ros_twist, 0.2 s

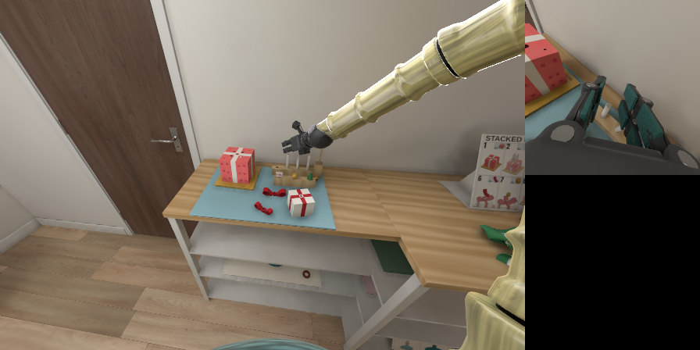R 858 -235 174, 81 20 -56, 25 -97 0, 33. Camera 137 -13 543, 81 -11 -58, -13 -99 0

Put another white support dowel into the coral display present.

twist: {linear: {x: 0.001, y: -0.006, z: -0.014}, angular: {x: 0.00, y: 0.00, z: 0.00}}
gripper: {position: 0.033}
